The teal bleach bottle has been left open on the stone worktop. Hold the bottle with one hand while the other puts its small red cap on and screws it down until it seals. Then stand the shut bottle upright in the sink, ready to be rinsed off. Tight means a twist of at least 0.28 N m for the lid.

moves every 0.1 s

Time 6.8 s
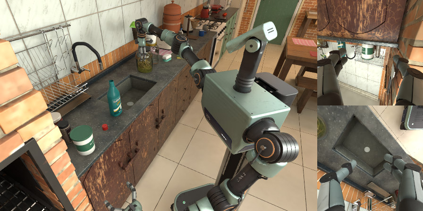C537 R470640592493600500531502405064t500459645i512540646m488540646e535599544 L453719373432507573427500432110t500564646i512437647m488437647e566690350

R475504486498497510500
R471504484498497511500
R467504480498497513500
R463503475496496515500
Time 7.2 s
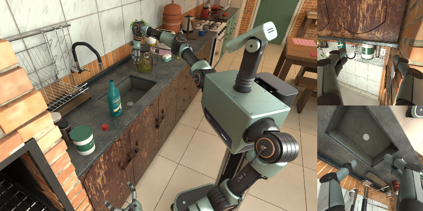C537 R456642585477597496535504406064t500459645i512540646m488540646e535601545 L453719373432507573427500432110t500564646i512437647m488437647e566690350

R461502471495496516500
R459500467494497517500
R457498461492497518500
R456495457490498519500
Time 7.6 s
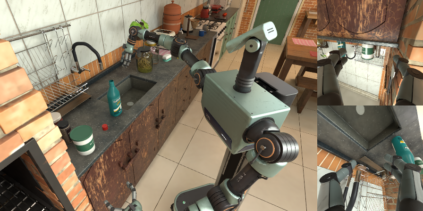C537 R438643572456589486538504408064t500459645i512540646m488540646e535604545 L453719373432507573427500432110t500564646i512437647m488437647e566690350

R458492455488499519500
R458488449486499520500
R462484448484500520500
R464481444481501520500
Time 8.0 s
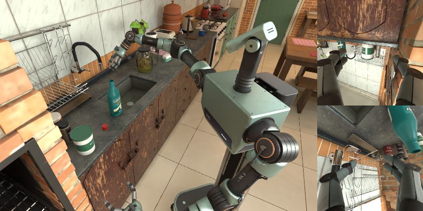C537 R420638551434569470538496408064t500459645i512540646m488540646e534606545 L453719373432507573427500432110t500564646i512437647m488437647e566690350

R467477443479502520500
R472474444477503518500e499513501
R476471444474504517500e499513501
R481470447472505515500e498512501
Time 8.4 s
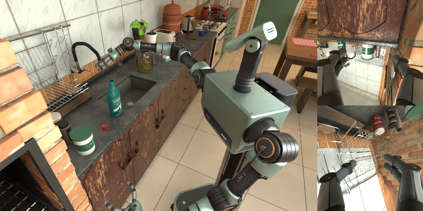C537 R407627528419539456537475410064t500459645i512540646m488540646e534611546 L453719373432507573427500432110t500564646i512437647m488437647e566690350

R486470452471506513500e498515500
R490469455469507511500e498515499
R494471460467507509500e500516500
R498474466467508506500
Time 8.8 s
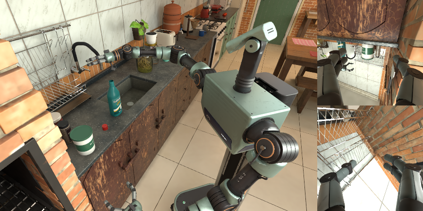C537 R402616513412511454535448422064t500459645i512540646m488540646e533615546 L453719373432507573427500432110t500564646i512437647m488437647e566691350

R501479471466509503500
R503484475466509500500
R505489481466510498500
R506493488465511495500
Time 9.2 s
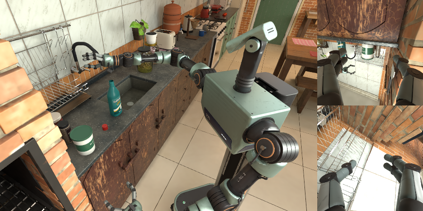C537 R402609502406489469525414455064t500459645i512540646m488540646e533620545 L453719373432507573427500432110t500564646i512437647m488437647e566690350

R507496495464512493500
R507498502463512492500
R507499509461513491500
R508500514460514490500
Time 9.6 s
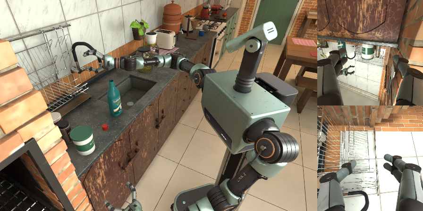C537 R403608505401490492510401504064t500459645i512540646m488540646e532626545 L453719373432507573427500432110t500564646i512437647m488437647e566690350

R510502517459515490500
R512505517459515491500
R513509516461516491500
R516512513462516491500
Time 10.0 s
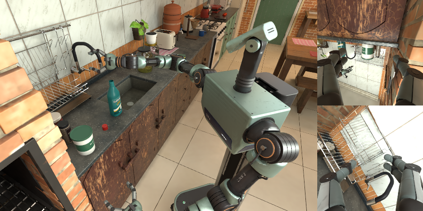C537 R407612512401505515504417556064t500459645i512540646m488540646e531628544 L453719373432507573427500432110t500564646i512437647m488437647e566690350

R518515508465515491500
R520517506467515491500
R522517502470514490500
R524517500472514490500
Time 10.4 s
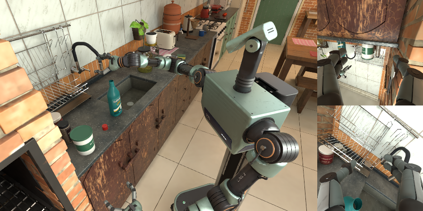C537 R414619514407525526509446583064t500459645i512540646m488540646e529632542 L453719373432507573427500432110t500564646i512437647m488437647e566690350

R525517497474513491500
R525517496476513491500
R525515495480512491500
R526514494482512490500
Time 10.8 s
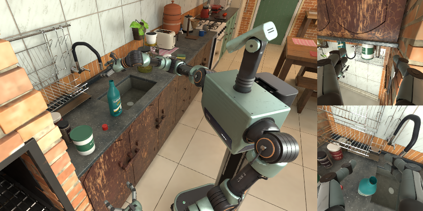C537 R425627512418548531522477595064t500459645i512540646m488540646e528633541 L453719373432507573427500432110t500564646i512437647m488437647e566690350

R526513494484511491500
R524511494486510492500
R524509495488510492500
R522507495490509493500
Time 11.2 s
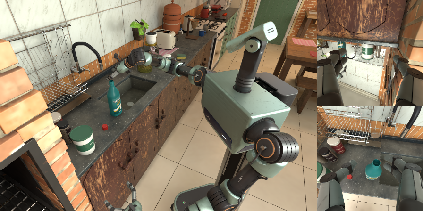C537 R433632510427561531533491594064t500459645i512540646m488540646e526634540 L453719373432507573427500432110t500564646i512437647m488437647e566690350

R521507495492508493500
R518505495493507494500
R516504496494505495500
R514503497496505496500
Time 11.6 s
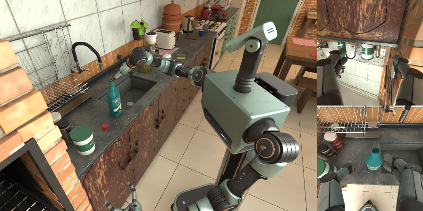C537 R440635507436571531542498591064t500459645i512540646m488540646e524636538 L453719373432507573427500432110t500564646i512437647m488437647e566690350

R512502499497504497500
R509501498497503498500
R506500499
R504499499
